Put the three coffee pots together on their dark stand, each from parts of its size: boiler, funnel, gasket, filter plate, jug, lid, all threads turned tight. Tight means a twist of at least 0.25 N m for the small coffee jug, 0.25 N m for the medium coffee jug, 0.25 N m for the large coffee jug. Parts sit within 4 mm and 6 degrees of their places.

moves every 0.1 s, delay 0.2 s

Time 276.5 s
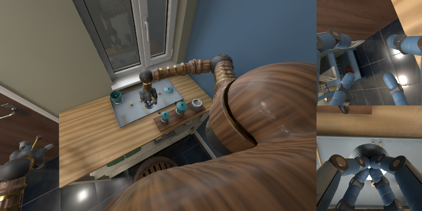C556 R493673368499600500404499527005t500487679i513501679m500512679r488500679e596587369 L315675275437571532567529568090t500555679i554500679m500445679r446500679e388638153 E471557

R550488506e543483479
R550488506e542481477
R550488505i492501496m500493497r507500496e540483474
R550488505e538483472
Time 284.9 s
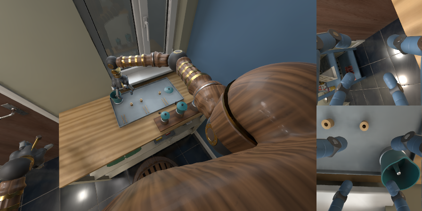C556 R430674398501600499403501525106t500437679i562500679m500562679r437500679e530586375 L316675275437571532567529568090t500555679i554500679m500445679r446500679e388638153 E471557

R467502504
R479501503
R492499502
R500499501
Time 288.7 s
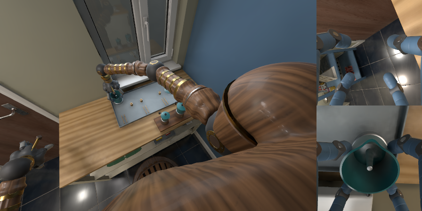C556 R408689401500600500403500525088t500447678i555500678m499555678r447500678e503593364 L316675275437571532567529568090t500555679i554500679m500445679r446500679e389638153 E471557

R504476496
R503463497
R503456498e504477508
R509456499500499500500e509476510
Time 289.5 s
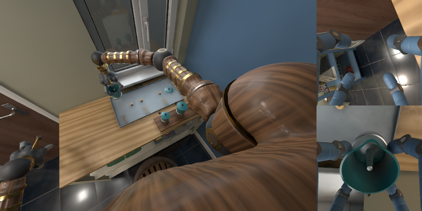C556 R414665399500600500402500522088t500447678i555500678m499555678r447500678e513581371 L316675275437571532567529568090t500555679i554500679m500445679r446500679e389638153 E471557

R553491494499482499500e548495512
R554492494499482499500e550495509
R554492494499481499500e550496506
R554493494499481499500e548494504
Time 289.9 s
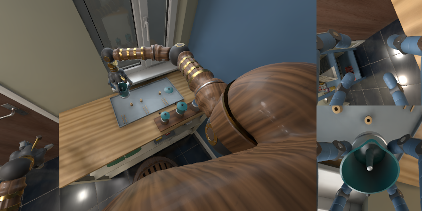C556 R434660397500600501400500495088t500447678i555500678m499555678r447500678e534578378 L316675275437570532567529568090t500555679i554500679m500445679r446500679e388638152 E471557

R554493494499482500500e550495501
R554493494499482500500e550496498
R554492495499481499500e548494496
R554493494499481499500e547493494
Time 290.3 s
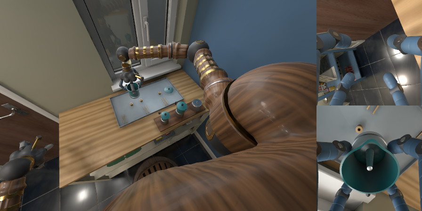C556 R457657394499600501405500467088t500447678i555500678m499555678r447500678e558576380 L316675275437571532567529568090t500555679i554500679m500445679r446500679e388639152 E471557

R554493494499482499500e548493491
R554492495499482499500e549493488
R554492494499482499500e546493486
R554493494499482499500e547492483
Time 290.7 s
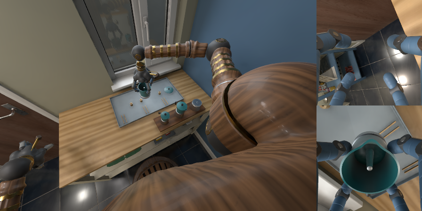C556 R480654392500600501419500442088t500447678i555500678m499555678r447500678e581572376 L315675275437571532567529568090t500555679i554500679m500445679r446500679e388638152 E471557

R554493494500482500500e547489480
R553493494500482500500
R553492494499482499500
R552491494499482499500m502473492r526502492
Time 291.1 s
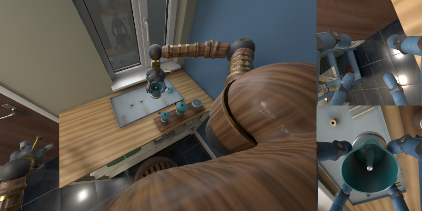C556 R507651389499600501441500419088t500447678i555500678m499555678r447500678e608567366 L315675275437571532567529568090t500555679i554500679m500445679r446500679e388638153 E471557

R552492494500482500500e540489471
R553492494500482500500e540488468
R553492494500482499500e536490467
R553492494500482499500e534490465
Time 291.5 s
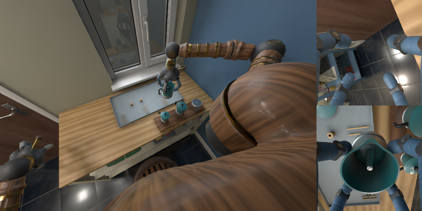C556 R527647387499600501463500407088t500447678i555500678m500555678r447500678e623563356 L315674275437571532567529568090t500555679i554500679m500445679r446500679e387638153 E471557

R553493494499482499500e533492463
R552492494499482500500e531491461
R552492494500482500500e529489459
R552492493500482499500
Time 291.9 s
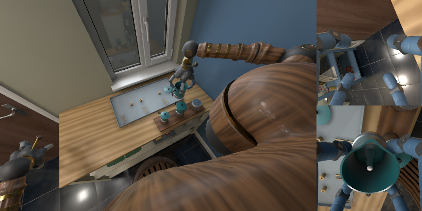C556 R550645385500600500490500400088t500447678i555500678m500555678r447500678e640560339 L315675276437570532567529568090t500555679i554500679m500445679r446500679e387639153 E471557

R551493493500482499500
R547497494500482500500
R542504495500482500500
R534510496500485499500e510501477
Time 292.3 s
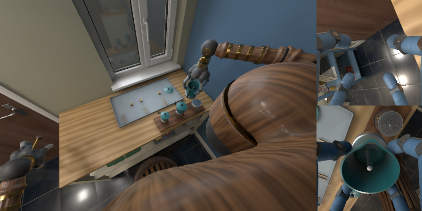C556 R575642383499600500522500402088t500447678i555500678m500555678r447500678e654557315 L315675276437570532567529568090t500555679i554500679m500445679r446500679e387639153 E471557

R526514497500489499500e506502485
R519519497500494499500
R515524497
R510527497
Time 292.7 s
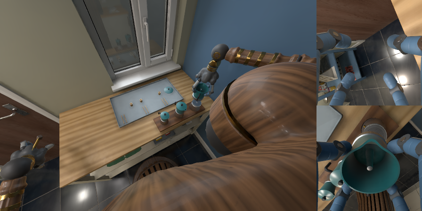C556 R588650381500600500539500408088t500447678i555500678m500555678r447500678e657560307 L315676276437570532567529568090t500555679i554500679m500445679r446500679e387639154 E471557

R506528498
R503524498e499512502
R500519499e498500506
R499509499e499496504
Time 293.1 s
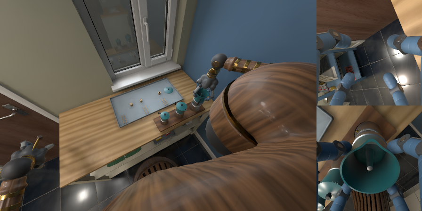C556 R591662381500600500539500408088t500447678i555500678m500555678r447500678e658566305 L315675276437570532567529568090t500555679i554500679m500445679r446500679e387639153 E471556

Re500497501
Rr526500492
hold
hold
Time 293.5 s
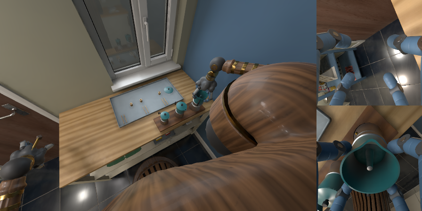C556 R591664381500600500539500408088t500447678i555500678m500555678r447500678e658565306 L315675276437571532567529568090t500555679i554500679m500445679r446500679e387638153 E471557

R500499499
R499500499
hold
R499499499
hold
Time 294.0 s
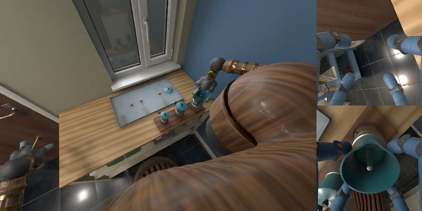C556 R591664381500600500538500408088t500447678i555500678m500555678r447500678e657565307 L315675276437570532567529568090t500555679i554500679m500445679r446500679e387638153 E471557

hold
R499505498e498491506
R499511498e497485509
R500512499e496488510
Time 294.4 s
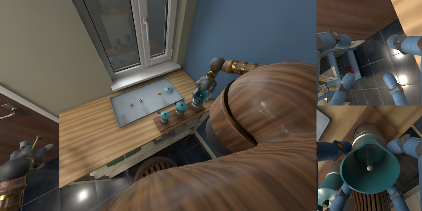C556 R591666381500600500538500408088t500447678i555500678m500555678r447500678e657564308 L315675276437570532567529568090t500555679i554500679m500445679r446500679e387639154 E471557

R500510499e498493506
R500505498e499496503
Re499500502
R500502498
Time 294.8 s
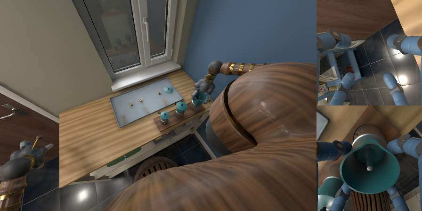C556 R591670381500600500539500408088t500447678i555500678m500555678r447500678e656560310 L315675276437571532567529568090t500555679i554500679m500445679r446500679e387638153 E471557

hold
R500502498500501500500e500498501
R500503498500512500500i473501492e496485508
R500503498500525500500e496486508
R500503498500536500500
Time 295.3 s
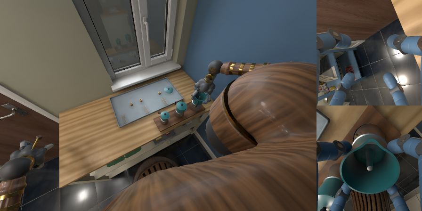C556 R591670381500600500538500408088t500447678i555500678m500554678r447500678e656559311 L315675276437570532567529568090t500555679i554500679m500445679r446500679e387639154 E471557

R501504498500543500500
R501504498500547501500e501512498
R501504498500548501500 Le499500500
R500504498500548500500
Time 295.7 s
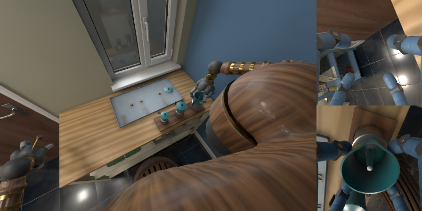C556 R591670382500600500489501401088t500447678i555500678m500554678r447500678e656558312 L315675276437571532567529568090t500555679i554500679m500445679r446500679e387639154 E471557

R500504498499547500500i473500492m500473492e501514498
R501504499500547500500e501514497
R501504498500548500500e502515495
R500504498500548500500e502515495
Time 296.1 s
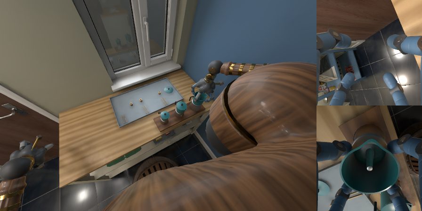C556 R591670382500600500425500434088t500447678i555500678m500554678r447500678e656562310 L315675276437570532567529568090t500555679i554500679m500445679r446500679e387638154 E471557

R500504498500547500500e501516496
R501504498500547500500e501517495
R501504498500547500500e501516495
R501504498500548500500e500516496
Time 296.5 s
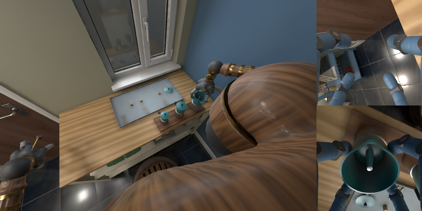C556 R591670382500600500400500509088t500447678i554500678m499555678r447500678e657569308 L315675276437571532567529568090t500555679i554500679m500445679r446500679e387639154 E471557

R501504498500548500500e500518495
R500504498500547500500e500518495
R500504498500547500500e499518496
R500504498500547500500e499518495
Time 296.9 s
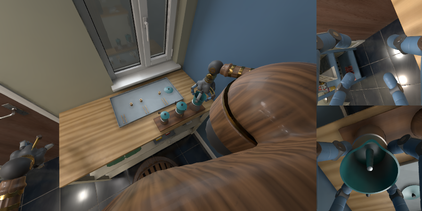C556 R591670382500600500425500566088t500447678i554500678m499555678r447500678e658573306 L315675276437571532567529568090t500555679i554500679m500445679r446500679e387638154 E471557

R501504498500548500500e499519494
R501504498500548500500e499520493
R500504498500547500500e498521494
R500504498500547500500e498518495
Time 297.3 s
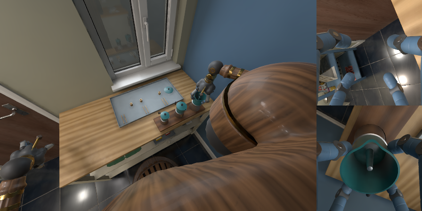C556 R591670381500600500488500599088t500447678i554500678m499555678r447500678e657580304 L315675276437570532567529568090t500555679i554500679m500445679r446500679e387638154 E471557

R500504498500548500500e499511497
R500504498500548500500e499505499
R500504498500547500500e499503500
R500504498500547500500e500501500
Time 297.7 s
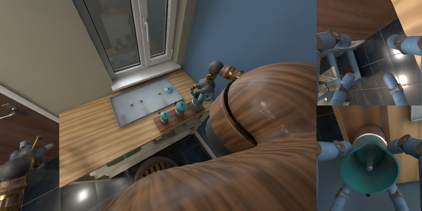C556 R591670381500600500557500582088t500447678i555500678m500555678r447500678e657586302 L315675276437570532567529568090t500555679i554500679m500445679r446500679e387638154 E471557

R500504498500547500500e500503499
R500504498500547500500e499504500
R500504498500548500500e499503500
R500504498500544500500e499503500
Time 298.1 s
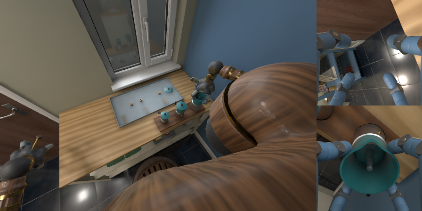C556 R591670381500600500599500515088t500447678i555500678m500555678r447500678e657587302 L315675276437570532567529568090t500555679i554500679m500445679r446500679e387638154 E471557

R500504498500536500500m501473492e499504500
R500504498500525500500e499503501
R501504498500512500500
hold
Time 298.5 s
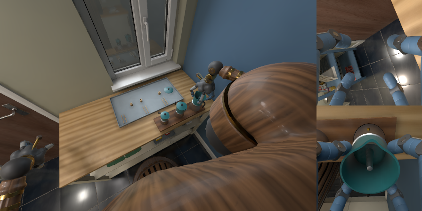C556 R591670381500600500590500456088t500447678i555500678m500555678r447500678e657587302 L315675276437571532567529568090t500555679i554500679m500445679r446500679e387638154 E471557

hold
R500502498t500515496i478500494m501478494r521500494
Rt500506498i491500498m500491498r508500498
R500500498t500499500i500500501m500500501r499500500
R500499498t500499500i501500500m500501500r499500500
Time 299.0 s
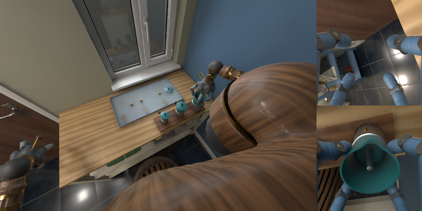C556 R591670381500600500587500451088t500447678i555500678m500555678r447500678e657587301 L315675276437570532567529568090t500555679i554500679m500445679r446500679e387638154 E471557

Rt500499500i501500500m500502500r499500500
R500498498t500498500i502500500m500502500r498500500
R500489498t500495500i504500500m500505500r494500500
R501480499500499500500t500493500i506500500m500506500r493500500
R501479500500495500500t500495500m500504500
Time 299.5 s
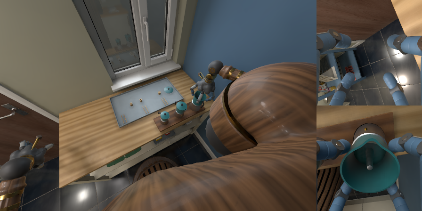C556 R590669381500600500587500451095t500443679i558500679m500557679r444500679e656587301 L315675276437570532567529568090t500555679i554500679m500445679r446500679e387638153 E471557

R500483500500488500500t500498500i502500500e502486503
R499490499500481500500e501486504
R500496499500474500500e501489503
R500500499500464500500e501489503
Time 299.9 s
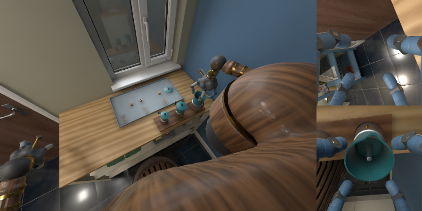C556 R591661381500600500593500463105t500438678i563500679m500562679r438500678e657582302 L315675276437570532567529568090t500555679i554500679m500445679r446500679e387638154 E471557

R500500499500456500500
R500499499500453500500
R500499499500452500500e500485505
R500499499500452500500
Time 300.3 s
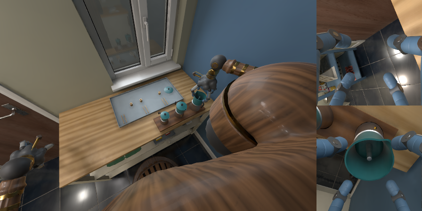C556 R591661381500600500598500521105t500438678i563500679m500562679r438500678e658577303 L315675276437570532567529568090t500555679i554500679m500445679r446500679e387638153 E471557

R501499498499452500500
R500499498499452500500e501489502
R500499499500453500500
R500499499500453500500e499487505
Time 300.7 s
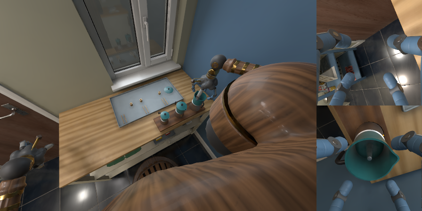C556 R591661381500600500550500587105t500438678i563500679m500562679r438500678e658570305 L315675276437570532567529568090t500555679i554500679m500445679r446500679e387638153 E471557

R500500499500452500500
R500499499500453500500
R500499499500454501500e499489503
R500499499500454500500
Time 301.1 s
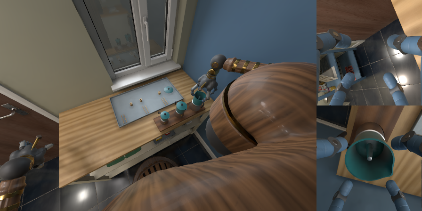C556 R591661381500600500479500598105t500438678i563500679m500562679r438500678e658565306 L315674276437570532567529568090t500555679i554500679m500445679r446500679e387638153 E471557

R500499499500454500500
R500499498500455500500
R500499499500455500500e499492503
R500499499500454500500
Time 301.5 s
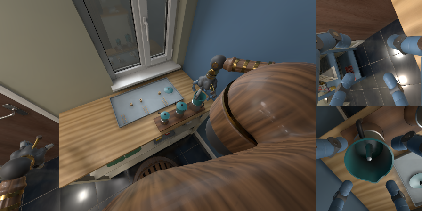C556 R591661381500600500420500560105t500438678i563500679m500562679r438500678e657562307 L315675276437570532567529568090t500555679i554500679m500445679r446500679e387638153 E471557

R500499499500454500500e499490503
R500499498500455500500
R500499498500455500500
R500499499501455500500e498493503
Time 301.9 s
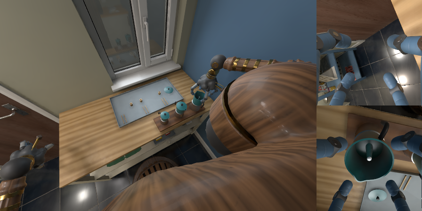C556 R591661381500600500400500503105t500438678i563500679m500562679r438500678e657559308 L315675276437570532567529568090t500555679i554500679m500445679r446500679e387638153 E471557

R500499499501455500500
R500499499500454500500e498491504
R500499499500457500500
R500499499500465500500
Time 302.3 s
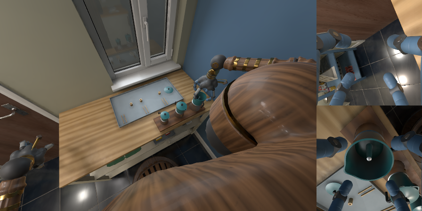C556 R591661381500600500422500437105t500438678i563500679m500562679r438500678e657555309 L315675276437570532567529568090t500555679i554500679m500445679r446500679e387638153 E471557

R500503498500473500500
R500510498500480500500
R500515499500487500500
R500514500
